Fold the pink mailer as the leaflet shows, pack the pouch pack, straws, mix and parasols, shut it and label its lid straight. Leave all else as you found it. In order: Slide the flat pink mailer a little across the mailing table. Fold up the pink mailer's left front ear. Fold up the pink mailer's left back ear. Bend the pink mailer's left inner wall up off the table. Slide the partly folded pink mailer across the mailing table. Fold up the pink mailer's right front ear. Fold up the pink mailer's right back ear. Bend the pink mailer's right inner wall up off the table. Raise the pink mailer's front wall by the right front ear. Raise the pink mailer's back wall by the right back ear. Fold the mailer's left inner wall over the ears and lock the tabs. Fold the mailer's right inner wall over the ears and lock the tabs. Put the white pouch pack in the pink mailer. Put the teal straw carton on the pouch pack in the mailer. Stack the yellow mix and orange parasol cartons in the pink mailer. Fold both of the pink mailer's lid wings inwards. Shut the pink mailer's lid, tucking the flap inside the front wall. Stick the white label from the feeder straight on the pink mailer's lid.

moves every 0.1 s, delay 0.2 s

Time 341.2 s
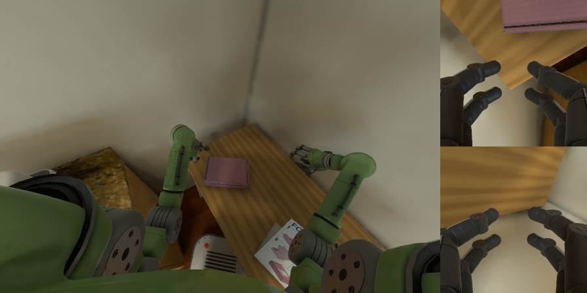C554 R599650341478575563446437556033t518476646i518525647m482525647r482475647e562624245 L462669365505595530481530407030t519523647i518477646m482477647r482522646e455630274

R536484453508517505500t500501500i500499500m500499500r500501500 L440494513495505502500
R533485451508517505500m500499500r500501500 L440494507495505502500
R529485450508517505500 L441494500495505503500
R523485448508518505500 L442493492495506503500
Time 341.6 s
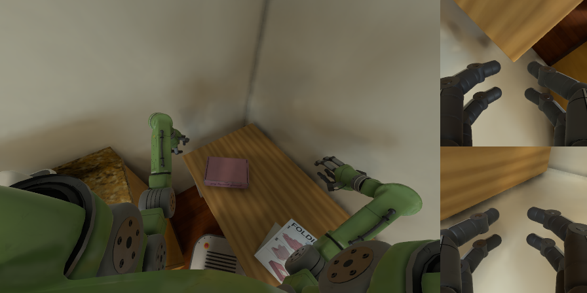C554 R617643322491565576467426559031t518477646i518524646m482524647r482476647e557624238 L437667372505597522473522406030t519523647i518477646m482477647r482522646e446624286

R518485445509519506500 L444492485494506503500
R511484443510520506500 L450492475493506503500
R506484442510521506500 L459492465493507503500
R502484441510521507500 L467493455492508503500
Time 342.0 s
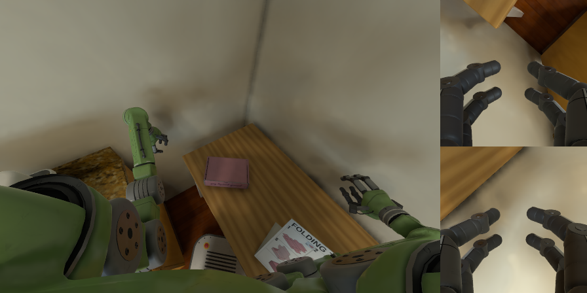C554 R627635299508554584489417554030t518477646i518523646m482523647r482477647e547622235 L412664368503599513464513408030t519523647i518477646m482477647r482523646e437620290

R501485440510521507500 L473492448492508503500e496503480
R501489456508516505500 L484494459494506502500
R501496481 L494497481
L500499496498500501500
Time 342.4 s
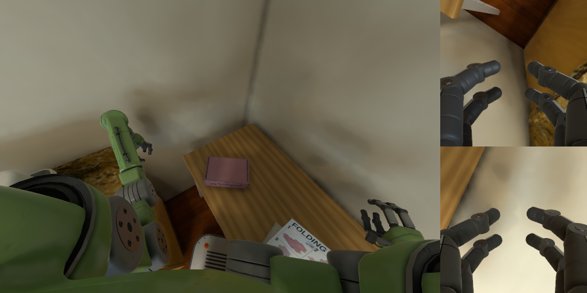C554 R629628275531543585512410541030t518477646i518523646m482523647r482477647e537619240 L398661348501600502453502412030t519523647i518477646m482477647r482523646e436620283

hold
R501501500
hold
hold
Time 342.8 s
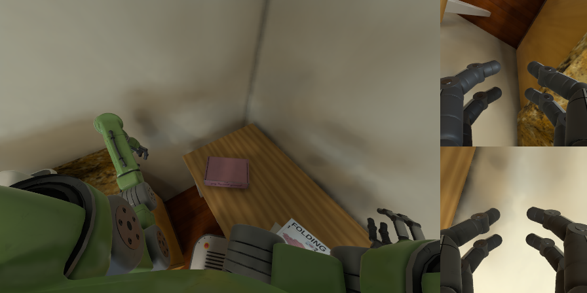C554 R629628273533542585515409539030t518477646i518523646m482523647r482477647e537619240 L397661346500600500452500412030t519523647i518477646m482477647r482523646e436620282

R500500497
R501500497
hold
hold
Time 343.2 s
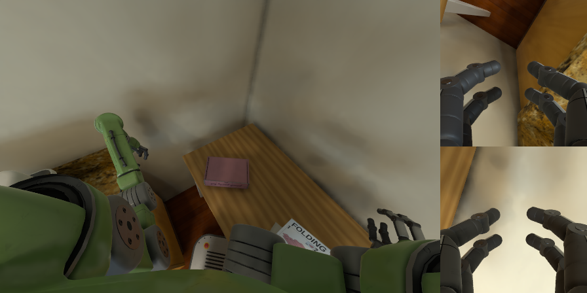C554 R629628272532542585515409539030t518477646i518523646m482523647r482477647e537619240 L398661346500600500452500412030t519523647i518477646m482477647r482523646e436620283

hold
B499500499
B496499492
B491498480
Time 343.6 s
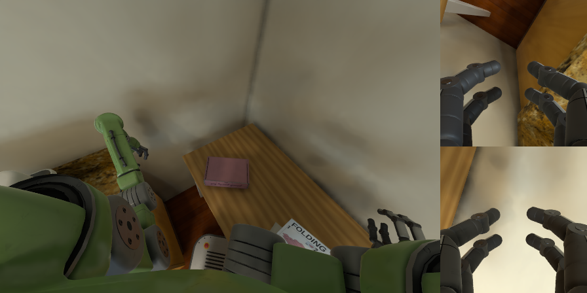C554 R629628272532542585515409539030t518477646i518523646m482523647r482477647e537619240 L398661346500600500452500412030t519523647i518477646m482477647r482523646e436620282

B484498467
B478497455
B473496445
B469496436
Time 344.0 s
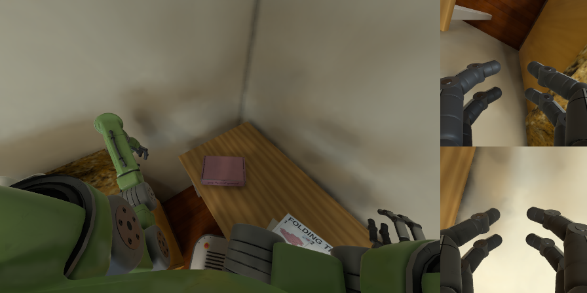C554 R629628271532542585515409540030t518477646i518523646m482523647r482477647e538619236 L398661345500600500452500412030t519523647i518477646m482477647r482523646e437620280

B466496430
B464496426
B463496425
B464496426
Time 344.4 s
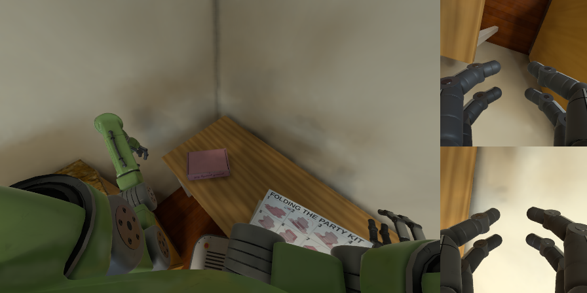C554 R629628272532542585515409539030t518477646i518523646m482523647r482477647e537619237 L397661346500600500452500412030t519523647i518477646m482477647r482523646e437620282

B466496429
B469496435
L500500500 B473496443
B477497452
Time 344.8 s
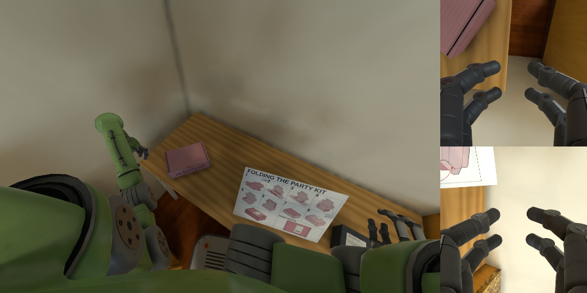C553 R629628273532542585515409539030t518477646i518523646m482523647r482477647e538619238 L397661346500600500452500412030t519523647i518477646m482477647r482523646e437620283

B483498464
B489498477
B495499490
hold
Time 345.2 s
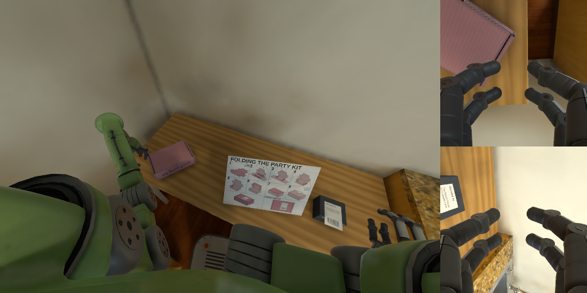C553 R629628273532542585515409539030t518477646i518523646m482523647r482477647e537619241 L397660346500600500452500412030t519523647i518477646m482477647r482523646e436620284

hold
hold
hold
hold
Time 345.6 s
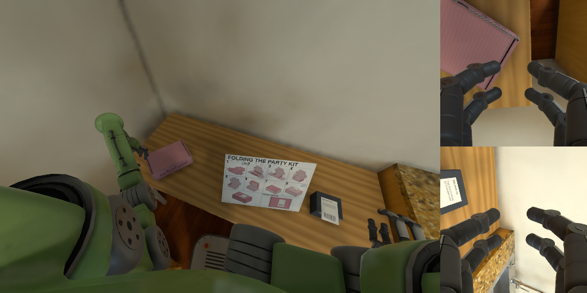C554 R629628272532542585515409539030t518477646i518523646m482523647r482477647e538619240 L398661346500600500452500412030t519523647i518477646m482477647r482523646e436620282

hold
R500523498 L500503510
R500547499 L499508523
R500555500 L498510529
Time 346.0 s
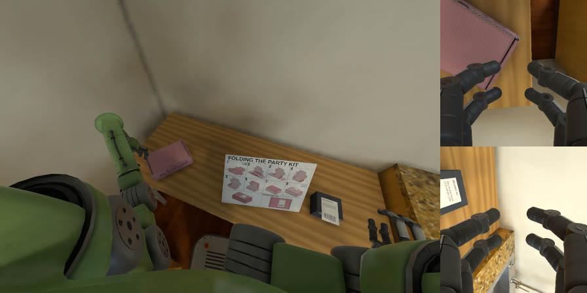C554 R629629272533542585514409539030t518477646i518523646m482523647r482477647e537620241 L398661346500600500452500412030t519523647i518477646m482477647r482523646e435620284

R500555500 L498511531
R500556498 L498512533
R500555497 L497511534
R500554497 L498511533
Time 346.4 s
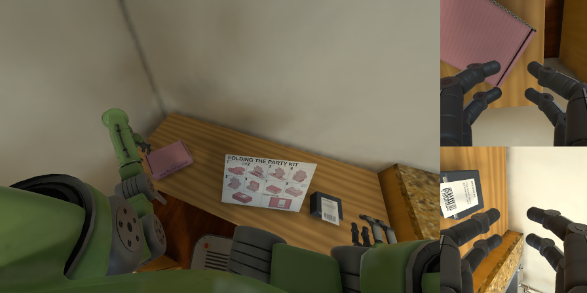C554 R629653272532541585514409539030t518477646i518523646m482523647r482477647e536627240 L397666359500600499452499412030t519523647i518477646m482477647r482523646e432618294

R501554497499501501500 L498510530
R501555498 L499506518
R500551498
R500531498
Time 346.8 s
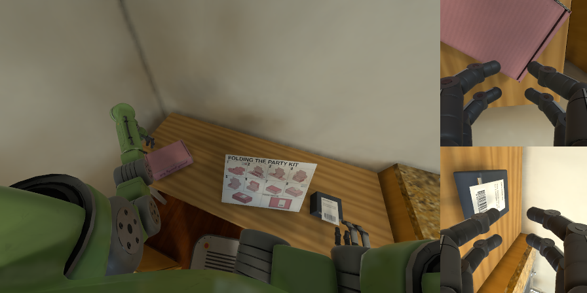C554 R629677272532542585515409539030t518477646i518523646m482523647r482477647e539633240 L395671373500600499452499412030t519523647i518477646m482477647r482523646e429614304

R500510498
hold
hold
hold
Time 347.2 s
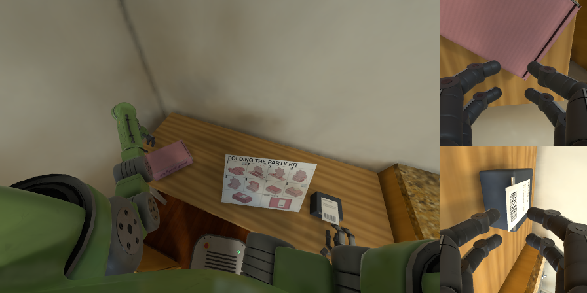C554 R629688272532542585515409539030t518477646i518523646m482523647r482477647e540635239 L395671373500600500452500412030t519523647i518477646m482477647r482523646e429614304

R501500499
L501499500
hold
Re494513502
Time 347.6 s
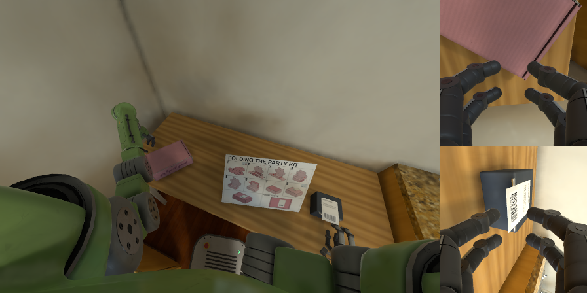C554 R629688271532543585515409540030t518477646i518523646m482523647r482477647e540635239 L395671373500600500452500412030t519523647i518477646m482477647r482523646e429614304

Re494513502 L500499499
Re495510501
hold
R502503503t500504500i500495500m500495500r500505500
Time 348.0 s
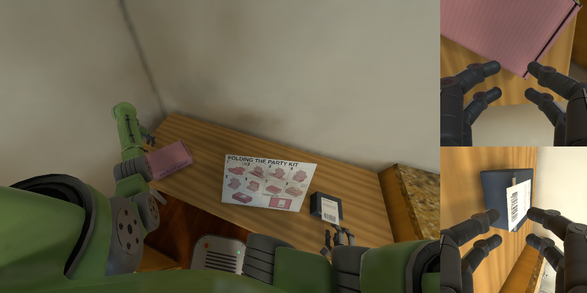C554 R629688271532542585515409540030t518477646i518523646m482523647r482477647e540636239 L395671374500600500452500412030t519523647i518477646m482477647r482523646e429614305

R505509511
R507513517t500504500i500495500m500495500r500505500
R507512518t500504500i500495500m500495500r500505500
R507509515t500504500i500495500m500495500r500505500
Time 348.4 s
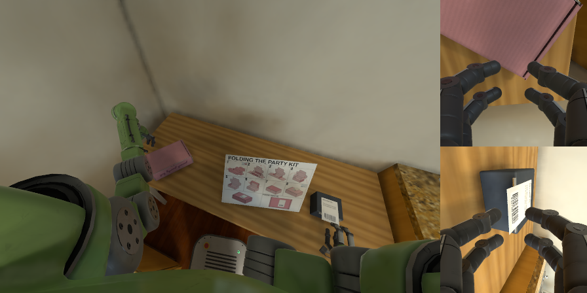C554 R630690275532542585515409539023t518481646i518520647m482519647r482481647e541637238 L395671374500600500452500412030t519523647i518477646m482477647r482523646e429614304

R505506512t500504500i500495500m500495500r500505500
R503503507t500504500i500495500m500495500r500505500
R502502502t500504500i500495500m500495500r500505500
Rt500504500i500495500m500495500r500505500
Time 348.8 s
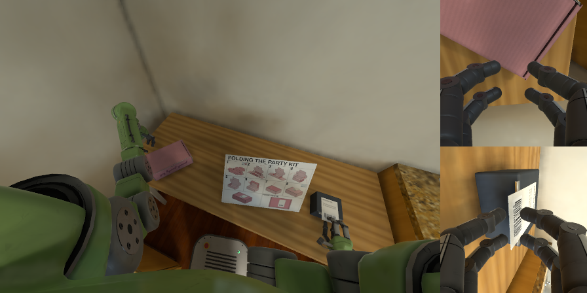C554 R633694282532542585515409540013t518485646i518514647m482514647r482486647e542638237 L395671374500600500452500412030t519523647i518477646m482477647r482523646e429614304

R500500499t500504500i500495500m500495500r500505500
Rt500504500i500495500m500495500r500505500
Rt500504501i500495500m500495500r500505500
Rt500504501i500496500m500499500
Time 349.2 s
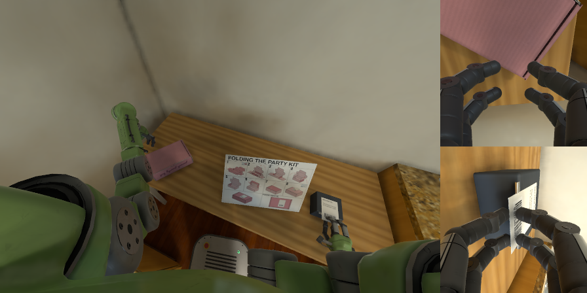C554 R633694282532542585515409540003t518490646i518509647m482509647r482491647e542638237 L395671374500600500452500412030t519523647i518477646m482477647r482523646e429614304

Rt500501500i500498499m500498499r500502499
R501498500t500503498i500493497m500492497r500507497
R501494500t500506496i500488494m500487494r500512494
R501489500t500509495i500485493m500484493r500515493
